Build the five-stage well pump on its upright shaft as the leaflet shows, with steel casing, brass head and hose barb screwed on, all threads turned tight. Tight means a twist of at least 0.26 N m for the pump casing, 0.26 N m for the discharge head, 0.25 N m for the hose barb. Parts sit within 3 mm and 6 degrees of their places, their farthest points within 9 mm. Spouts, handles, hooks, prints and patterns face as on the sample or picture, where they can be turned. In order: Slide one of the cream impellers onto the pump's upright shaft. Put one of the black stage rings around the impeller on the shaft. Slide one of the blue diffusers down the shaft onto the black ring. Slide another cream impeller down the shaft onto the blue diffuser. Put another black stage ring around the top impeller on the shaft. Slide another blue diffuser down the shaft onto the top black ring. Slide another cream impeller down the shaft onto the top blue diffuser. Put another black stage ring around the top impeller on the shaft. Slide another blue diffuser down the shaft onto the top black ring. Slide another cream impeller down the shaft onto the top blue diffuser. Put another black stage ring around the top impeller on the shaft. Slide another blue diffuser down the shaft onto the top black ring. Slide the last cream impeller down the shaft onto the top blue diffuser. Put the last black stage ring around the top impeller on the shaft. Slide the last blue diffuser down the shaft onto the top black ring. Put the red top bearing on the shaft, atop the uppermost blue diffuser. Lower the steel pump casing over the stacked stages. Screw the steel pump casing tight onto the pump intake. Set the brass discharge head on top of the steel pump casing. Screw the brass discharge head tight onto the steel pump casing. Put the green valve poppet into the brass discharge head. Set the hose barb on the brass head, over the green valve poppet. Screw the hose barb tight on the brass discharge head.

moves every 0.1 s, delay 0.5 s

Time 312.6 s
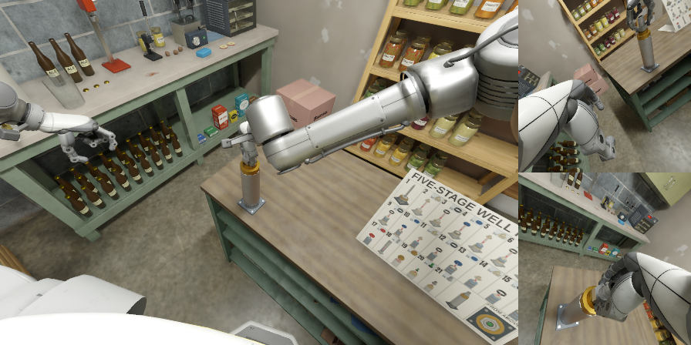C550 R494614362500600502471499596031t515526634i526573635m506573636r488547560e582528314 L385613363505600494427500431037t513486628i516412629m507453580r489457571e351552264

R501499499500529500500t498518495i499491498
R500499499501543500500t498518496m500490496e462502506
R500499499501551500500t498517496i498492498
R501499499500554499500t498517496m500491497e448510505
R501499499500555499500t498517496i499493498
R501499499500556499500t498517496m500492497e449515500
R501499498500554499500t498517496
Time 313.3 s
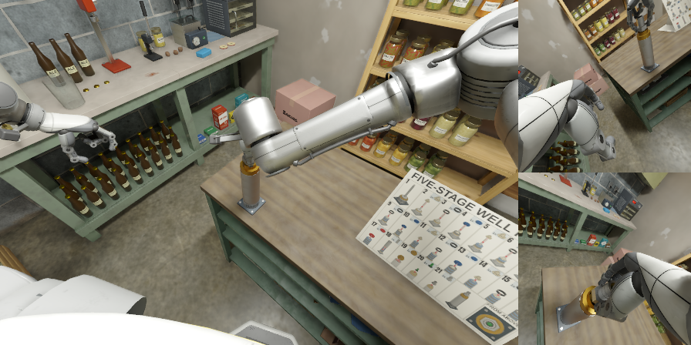C550 R494614362500600501500499600032t514526634i526573635m507573636r488547560e577528315 L385613363505600495427500431037t513486628i516412629m507453580r489457571e351552264

R500499498500547499500t498517496
R501499499500537499500t498517496
R501499498500522499500t498516496
Rt498516496
Rt498516496
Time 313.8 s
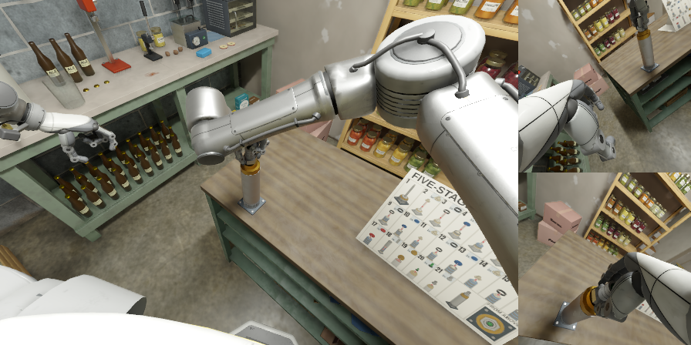C550 R495614362501600500585499553032t514525634i526573635m507573635r488547560e553533317 L385613363505600495427500431037t513486628i516412629m507453580r489457571e351552265

Rt498516496
Rt499512498i499495499m499493498
R501499499500501500500t499504499i500498499m500498499
R501499499500502500500t500499500i500501500m500501500
R501499499501502500500
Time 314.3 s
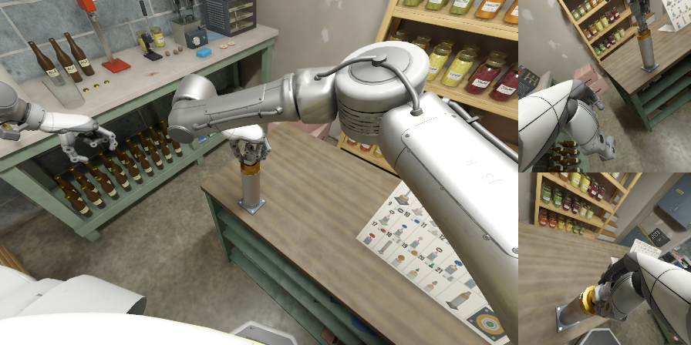C550 R495614362502600499599498511032t514525634i526573635m507573636r488547560e542539316 L386613363505600495427500431037t513486628i516412629m507453580r489457571e351552264

R501499499501500500500i500501500m500501500
R501499498500489500500t500499500i500501500m500501500
R501499498500475500500t500497500i500503500m500503500e511490502
R501499499500461500500t499493500i500507500m500508500r500499503
R501499498500451500500i499507500r501497507
R502499498500446501500t500497500r501497507e541482501
R502499498500445501500t500501500r500498507
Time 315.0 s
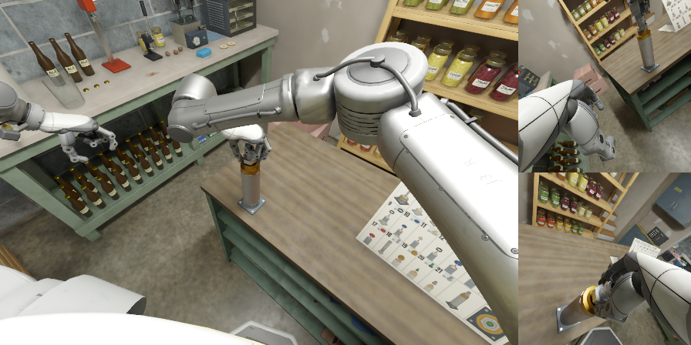C550 R495614362502600500600498510035t514523634i527575635m507575636r488547560e541539316 L386613363505600495427500431037t513486628i516412629m507453580r489457571e351552264

R501499498500445501500
R501499498500445501500t500501500r500500503e547495496
R501499498500445501500
R501499498500444501500e544498492
R502499498499445501500
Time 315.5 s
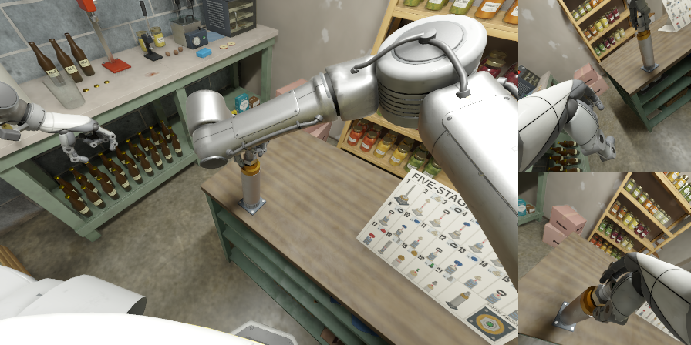C550 R495614362502600501567498574049t513517634i526582635m507583636r489544566e556531317 L386613363505600495427500431037t513486628i516412629m507453580r489457571e351552264

R502499498499447501500t500502500i500499500m499497499e519485492
R501498499500455502500t501505500i500495500m499494499
R500498500500466502500
R501497501500483502500t501504500i500495500m500495500
R501497500t501504500i500495500m500496500
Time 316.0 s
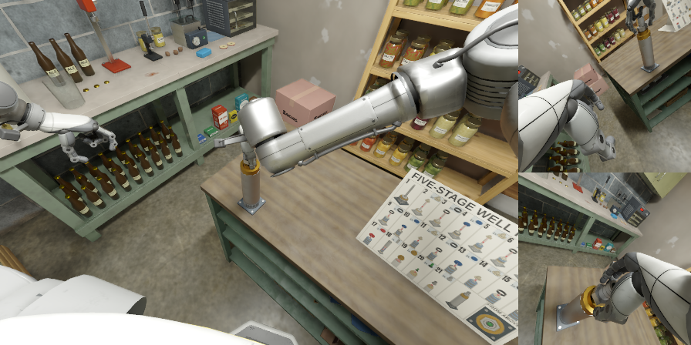C550 R494614362502600502471499596048t513519634i526583635m507584636r489544571e580527314 L385613363505600495427500431037t513486628i516412629m507453580r489457571e351552264

R502499499500502501500t500499500m500496500
R502499499500504500500i500495500m500496500
R501500498499512500500i500500501m500499500e505512502
R500500498500523500500t500506499i499498499m500498499
R501500499500538500500t501512498i499495498m500496498r500500497e503529506
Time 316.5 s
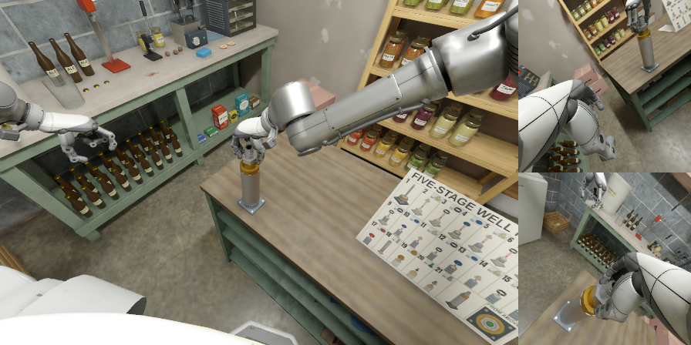C550 R494614362499600502416498554039t514523634i526578635m506577635r489544571e582517311 L385613363505600495427500431037t513486628i516412629m507453580r489457571e351552264

R502500499500549500500t501517497i499493498m500493498
R501499499501554500500t501514497r500500497e469514510
R501499500501555499500t501514497i499492498m500492498r500500497
R501499500500555499500t501514497r500500497e449505509
R502499499500555499500t501514497r500500497
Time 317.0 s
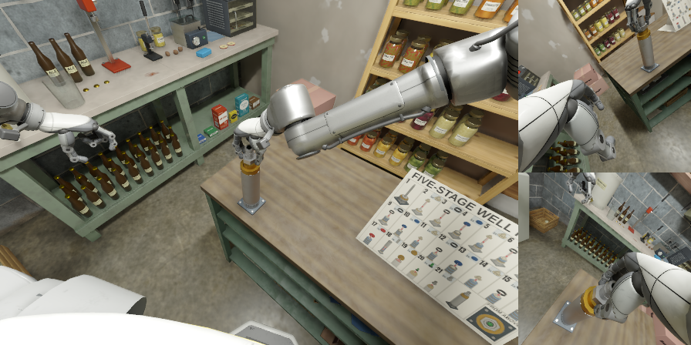C550 R494614362499600501427499568035t514523634i526574636m507575635r489544571e586523312 L385613363505600495427500431037t513486628i516412629m507453580r489457571e351552264

R502499499501555499500t501515497r500501497e446508504
R502499499500555498500t501515497r500501497
R502499499500556498500t501515497i499494499r500501497
R502499498500553499500t501512497i499495499m499495498e451514497
R501499498500542499500t500504500i500499500m500498500r500500501
